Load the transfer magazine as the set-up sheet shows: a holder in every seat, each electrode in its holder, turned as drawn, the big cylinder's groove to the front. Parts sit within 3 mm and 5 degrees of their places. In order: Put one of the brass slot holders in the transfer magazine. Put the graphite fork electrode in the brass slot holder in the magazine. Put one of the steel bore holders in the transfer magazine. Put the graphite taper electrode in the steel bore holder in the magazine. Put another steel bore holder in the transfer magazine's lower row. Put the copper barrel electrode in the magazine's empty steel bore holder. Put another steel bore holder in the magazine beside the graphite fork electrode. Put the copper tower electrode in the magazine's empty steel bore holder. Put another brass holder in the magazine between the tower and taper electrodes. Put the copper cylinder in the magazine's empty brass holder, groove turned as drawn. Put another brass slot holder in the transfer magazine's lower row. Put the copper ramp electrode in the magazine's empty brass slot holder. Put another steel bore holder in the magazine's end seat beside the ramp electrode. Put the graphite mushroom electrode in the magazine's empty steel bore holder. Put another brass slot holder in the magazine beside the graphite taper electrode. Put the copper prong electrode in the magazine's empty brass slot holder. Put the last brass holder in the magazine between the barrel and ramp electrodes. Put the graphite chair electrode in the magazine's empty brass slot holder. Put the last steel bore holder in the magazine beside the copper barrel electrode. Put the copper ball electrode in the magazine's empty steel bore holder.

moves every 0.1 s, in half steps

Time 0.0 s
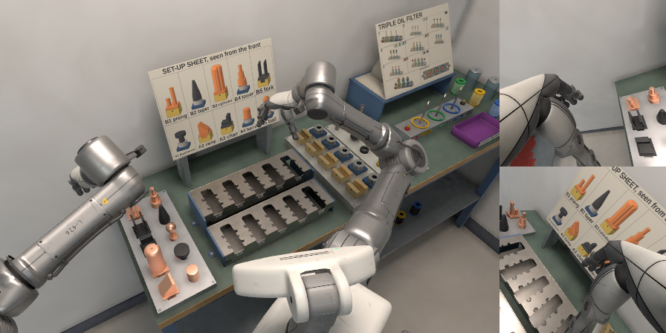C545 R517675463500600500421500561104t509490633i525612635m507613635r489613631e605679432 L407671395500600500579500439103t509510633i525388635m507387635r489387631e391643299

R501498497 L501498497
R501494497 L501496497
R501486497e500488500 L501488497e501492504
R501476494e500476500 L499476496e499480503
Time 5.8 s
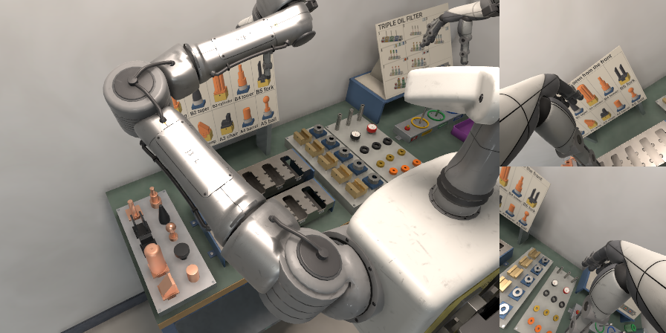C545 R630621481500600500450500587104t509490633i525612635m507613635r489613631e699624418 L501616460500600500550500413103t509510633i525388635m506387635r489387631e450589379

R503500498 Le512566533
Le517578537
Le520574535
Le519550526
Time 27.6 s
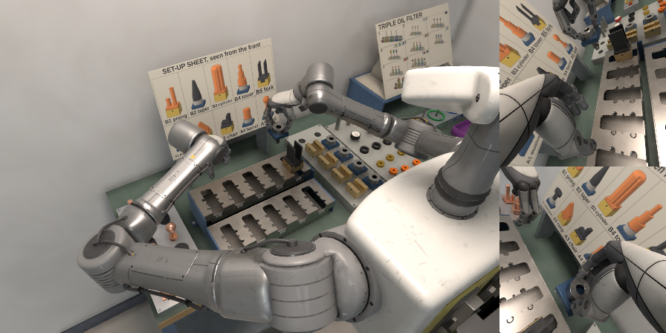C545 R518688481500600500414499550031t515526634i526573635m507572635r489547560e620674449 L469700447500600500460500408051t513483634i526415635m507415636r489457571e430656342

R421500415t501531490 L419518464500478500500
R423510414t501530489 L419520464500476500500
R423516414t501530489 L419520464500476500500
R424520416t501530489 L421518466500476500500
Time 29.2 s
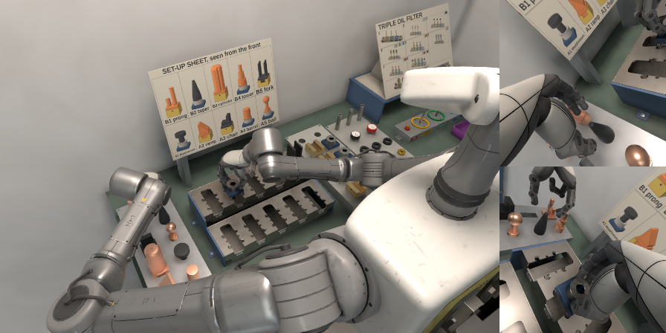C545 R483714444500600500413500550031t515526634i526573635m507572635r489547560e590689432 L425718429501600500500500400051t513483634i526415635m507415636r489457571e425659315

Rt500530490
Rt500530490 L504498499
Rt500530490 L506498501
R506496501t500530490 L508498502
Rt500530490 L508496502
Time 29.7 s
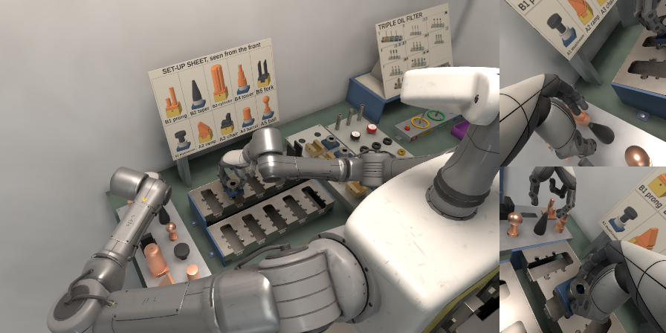C545 R483714444500600500413500550031t515526634i526573635m507572635r489547560e590689432 L425718429501600500500500400051t513483634i526415635m507415636r489457571e426659316

R506494501t500530490
R504494499t500530490
Rt500530490
Rt500530490 L503500498t500499500i500501500m500502499
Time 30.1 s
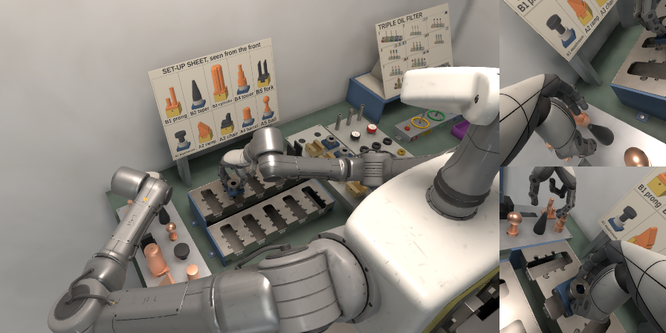C545 R483714444500600500413500550031t515526634i526573635m507572635r489547560e591689433 L426718429501600500500500400051t513483634i526415635m507416636r489457571e426659316

R503498501499498503500t500530490 L503520498t500498500
R503500501499496503500t499530490 L503544498499500503500t500493499i499503500m500504499r500500499
R504506499499496503500t499530490 L503568498t500498500i500502500m500501500r499500500
R504512499t499530490 L504580499t500496500i500502500m500502500
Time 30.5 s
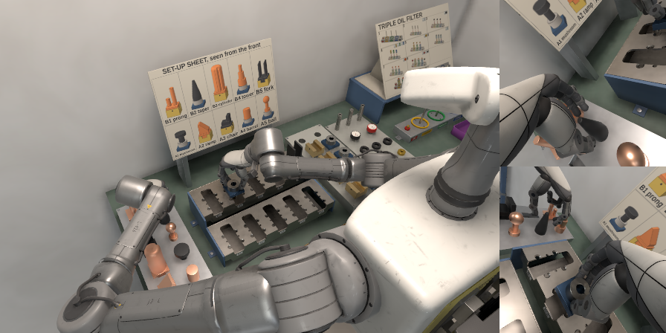C545 R483715444499600500412499548031t515526634i526573635m507572635r489547560e592689433 L426729429500600499500499400044t514479634i526418635m507419635r489457571e428664317

R504514499t499530490 L503574498t500502500m500499500r500500501
R502510499t499530490 L503554498
Rt499530490 L503528498
R503498498t499530490
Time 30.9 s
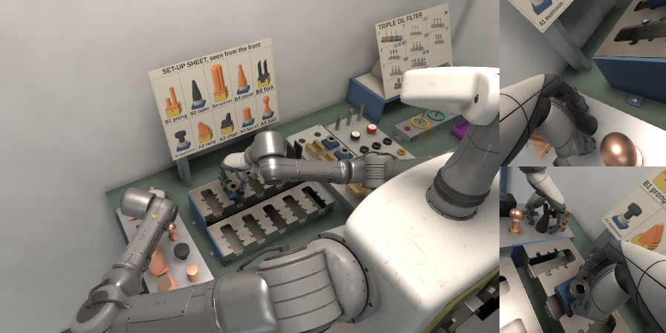C545 R483717444499600500412499548031t515526634i526573635m507572635r489547560e592690432 L426739429500600500500500400045t514480634i526419635m507418635r489457572e431670318

Rt499530490
Rt499530490
R504500499t499525493i498487497m500488496 L503498501t500499500i500501500
R504498499t499510498i499495499m500495499 Lt501496500i500504500m500504500
Rt500499500i500501500m499500500 L503496501i500505500
Rm500501500 Lt501496500i500505500m500504500
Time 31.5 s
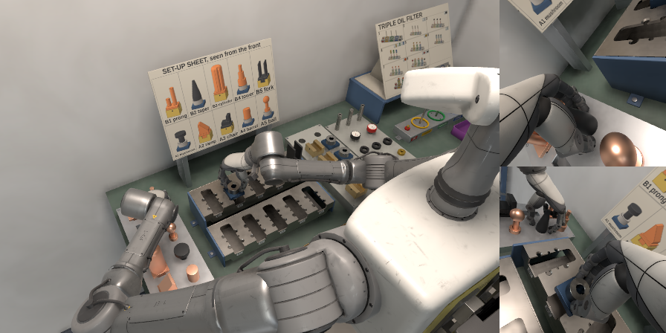C545 R483717444499600500412499548033t514525634i526574636m507573636r489547560e592690432 L426739429500600500500500400039t514477634i526422635m507421635r489457572e431670318

Lt500497500i500505500m500504500
Rt500500499i500501500m500501500 L503496498t500497500i500505500m500504500
R502494499t500498500i500502500m500502500 Lt500497500i500505500m500504500
R502478499t499495500i500506500m500508499r500499503 Lt500501500i500499500m500504500
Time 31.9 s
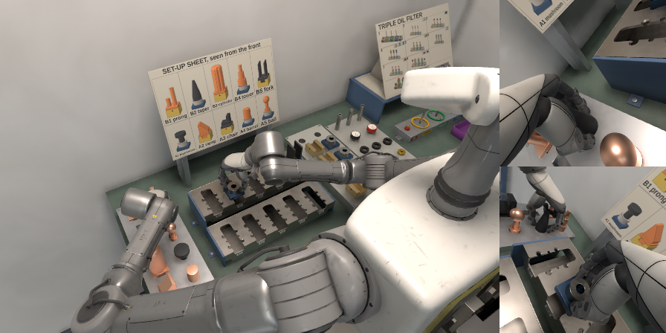C545 R483717444499600500412499548037t514523633i526576636m507575636r489547560e592690432 L426738429500600500500500400032t514475634i526427636m507426635r489457572e431670318

R503460498t499492500i500509499m500510499r500499505 Li500499500m500504501
R513444498i500508500m500509500r500499506 Lt500498500i500503500m500499500
R525438498500498500500t499496500r500499506 L503496498t501491499i499506499m500502499r500500498
R552454500500496500500r500498505 L503484498t501490498i499507498m500503498r500500497
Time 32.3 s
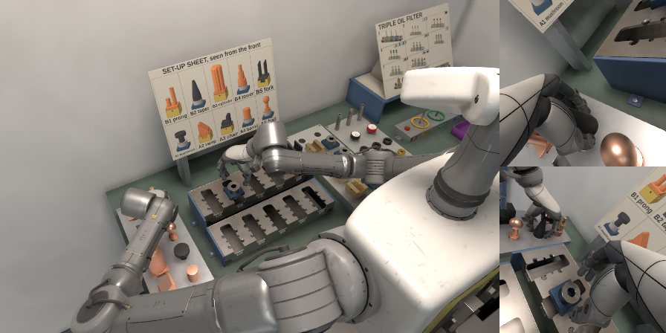C545 R485708444498600500412499548054t513516633i526586635m507586636r489545567e592688434 L426738429500600500500500400031t515474634i526427636m507426635r489457571e431670318

R581480500499494498500t500500501r500498504 L504470499t501490498i499507498m500505498r500500497
R606498505499494498500 L506450501t500489497r500500497
R617506508499492498500e609506510 L510434501500502500500t501488498i499508499m500505499r500500497e482466502
R621510510499490498500 L522426505500508500500t501487497i499508498m500506498r500500497e480458506
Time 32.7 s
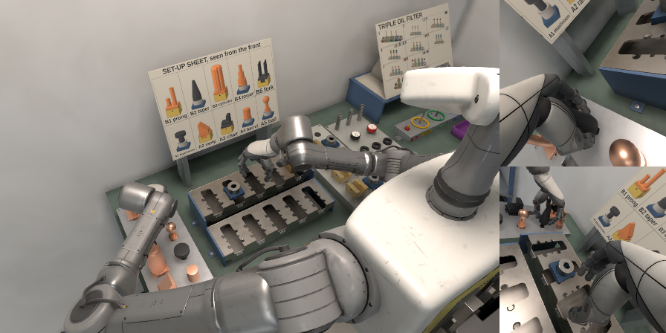C545 R504706445498600500410499544055t513515634i526586636m507586636r489543571e610689437 L427730429500600500499500400029t515473634i526428636m507427635r489457567e429666317

R622512511499490498500 L540426510500518500500t501486497i499509498r500500497
R621512517499490498500 L559430514500528500500t501484496i498510497m499507498r500499497
R620512523499490498500 L567434516500536500500t501483496r500499497
R619512525499490498500 L574442519499540498500t501483496r500499497
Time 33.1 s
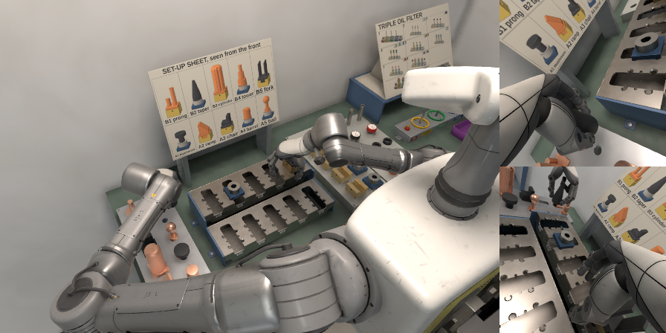C545 R528708449499600500407499538055t513515634i526586636m507586636r489543571e635688436 L437716432499600500482500402028t515473634i526428636m506428635r489456563e425658319

R618514528499490498500 L577448519499542498500t501483496m500506498r500499498
R617514534499490498500 L582452520499544498500t501483496
R615512537499490498500 L585458521500546500500t501483496r500498499
R611512542500490500500 L588464522501548497500t501483496
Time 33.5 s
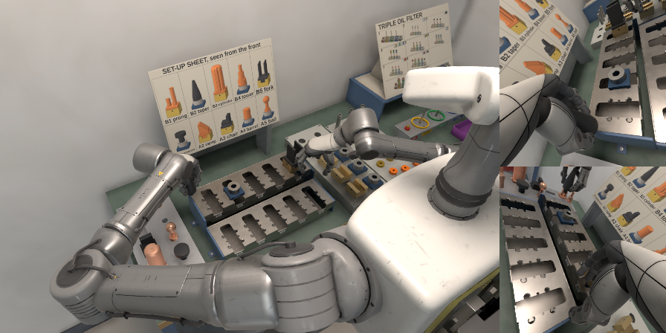C545 R552711455500600500405500531055t513515634i526586636m507586636r489543571e661679432 L453707436499600500453500412028t515473634i525428636m506428635r489454561e425652328

R609512546500490500500 L588470522499548498500t500483496
R606512550499492498500 L588474522499548498500t500483496
R604512554499492498500 L588476522500548500500t500483496
R603514560502490499500 L581478519501544497500t500483496
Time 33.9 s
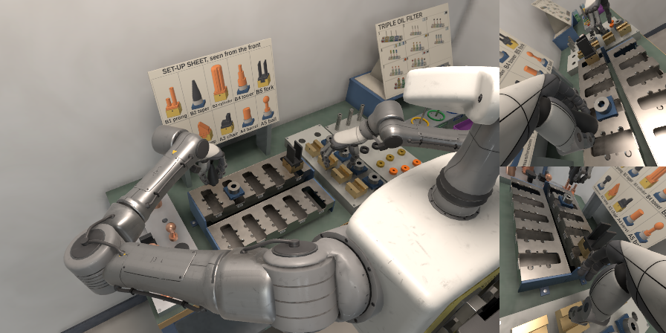C545 R573714466500600499403500524055t513515634i526586636m507586636r489543571e679664428 L470702441499600500426500432028t515473634i525428636m506428635r489453560e427650341

R600514562502490499500 L570484516499538498500t500483496
R589520559500492500500 L553500511499526498500t500483495
R576528555499494498500 L538516507500516500500t500483495
R551536538 L518528502500508500500t500483495
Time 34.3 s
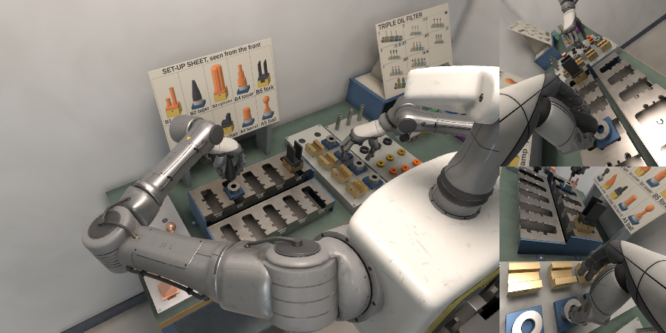C545 R592719479500600499402500518055t513515634i526586636m507586636r489543571e688652426 L482702444500600500414500449028t515473634i525428636m506428635r489453560e431651350

R526538519502498499500 L506530498t500483496
R508526502 L501520497t500483496
R503510498 L499506496t500483496
Lt499483496
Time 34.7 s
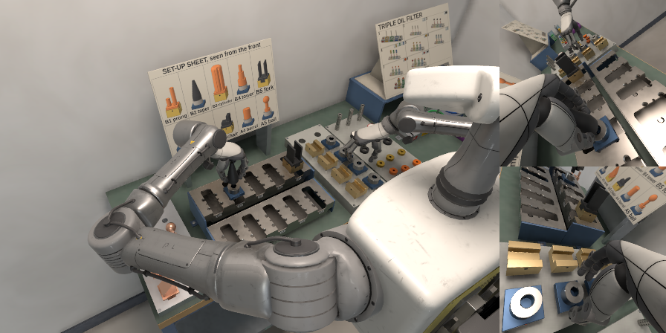C545 R596724482500600500401500517055t513515634i526586636m507586636r489543571e688654426 L483706444500600500413500450028t515473634i525428636m506428635r489453560e433653351

Lt499483496
Lt499483496
Lt499483496
R495496496 L498498497t499483496
R494496494 L495498496t499483495
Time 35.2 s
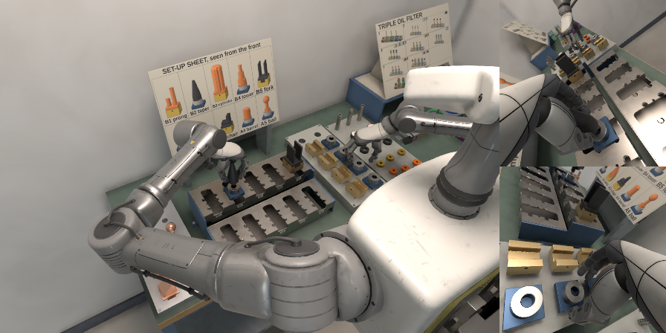C545 R596724482500600500402500517055t513515634i526586636m507586636r489543571e687654426 L483706444500600500413500450028t515473634i525428636m506428635r489453560e433653351

R496498493 L494498494t499483495
Lt499483496
Lt499483496
Lt499483496
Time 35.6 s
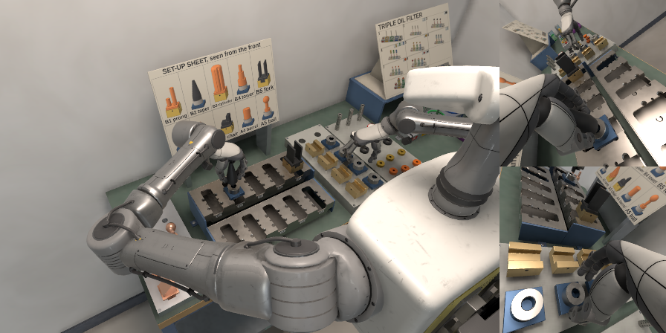C545 R595724481500600500402500517055t513515634i526586636m507586636r489543571e687654426 L482706444500600500414500450028t515473634i525428636m506428635r489453560e432653350

R499498498t500502500i499498500m500498500 L501498497t499483496
R499508498t500503500 L503500498t498483496
R500520500t501508499i499496500m500496499r500500498 L507502496t498483496
R501526497t500501500i500499500m500499500r500500501 L507510496t498483496m500505499
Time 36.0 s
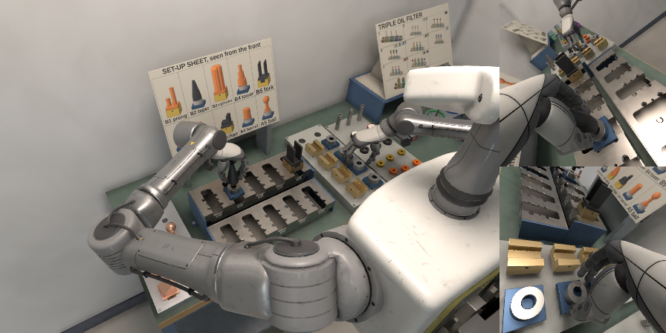C545 R595727481500600500401500517046t514521634i525583636m507583635r489543570e687655426 L483707444500600500413500450028t515473634i525428636m506428635r489453560e433654351

R501524497r500500501 L502516496t498483496
R501514497r500500501 L499522498t498483495
L498522497t498483496m500506498
L499518496t498483496
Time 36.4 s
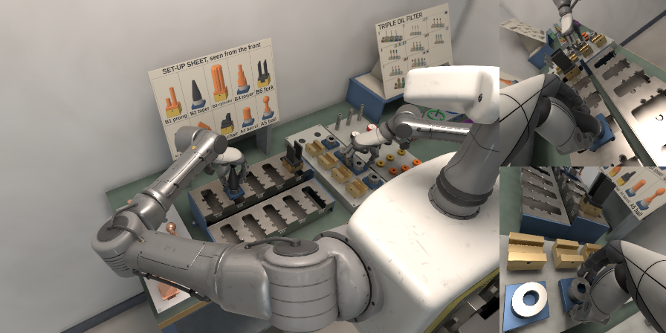C545 R595730482500600500402500517049t513518634i525584636m507584636r489543572e686658425 L483711444500600500413500450028t515473634i525428636m506428635r489453560e434656351

L499512496t498484496
L501506497t498483496
Lt498483496
Lt498483495i499509497
Lt497483495
Rt500502500i500498500m500498500 Lt498487496i499508498m500504498
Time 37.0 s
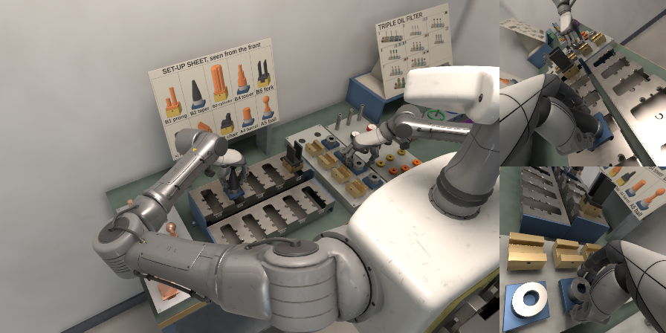C545 R595730481500600500402500517049t513518634i525584636m507584636r489543572e686658425 L483713444500600500414500450028t515473634i526428635m506428635r489453560e434657350

R498496497t501506500i500495500m500495500 Lt499495499i500503499m500502499
Ri500495500m500495500 Lt500500501i499500500m500500501
Rt501505500i500495500m500494500 Lt500501500i500499500m500499500
R499496498t501505500i500495500m500494500 Lm500499500
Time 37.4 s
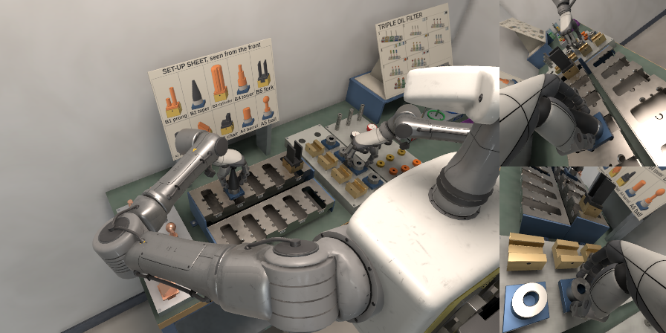C545 R595730481500600500402500517037t514524635i525577636m507577636r489543572e686657425 L483713444500600500413500450032t514475634i526427635m507426635r489453560e434657350

Rt501505500i500495500m500494500 Lt500501500i500499500
Rt500500499i500497500m500499500 L501494497t500502500i500497500m500497500
Rt501512497i500495499m500495498r500500499 L501482497t499506500i500492500m500493500r500501503
Rt502524494i499490497m500490496r500500497 L499466496t499508500i500490500m500490500r500502506
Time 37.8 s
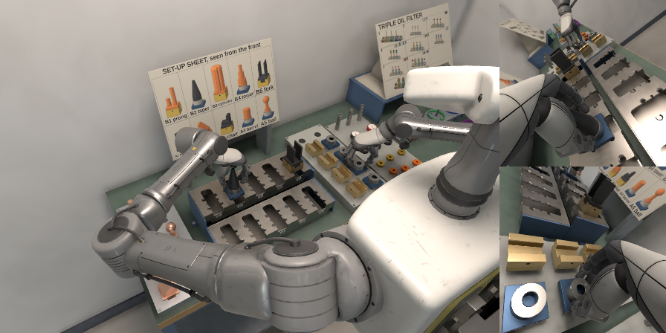C545 R595730482500600500402500517033t514525634i526575636m507575636r489543571e686657426 L484711444500600500414500450042t514479634i526421636m507421635r489454562e434656350

Rt503533489i498485495m499485494r500500497 L498444497t499505500m500493500r500503507e490468507
R499494496t503532489r500500497 L498426497r500502506e487458509
R499478496t503531489i498484495m499484494r500500497 L499414498r500501504e488454510
R498456497t503530490r500500497 L499412496r500500503
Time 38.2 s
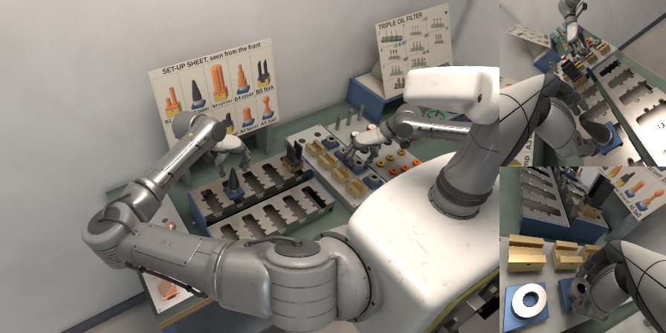C545 R595728481500600500402500517031t515528634i526575635m506574635r489543567e686657425 L484696444500600500414500450051t513483634i526416635m507416635r489457570e431649351

R498426497t503530490i498483495r500500497 L494422487500502500500
R496406493t503530489m500485494r500501497 L490442473500504500500
R478402481t503531489r500501497 L481468453499508498500
R457414466t503531489r500501497 L472488435499514498500
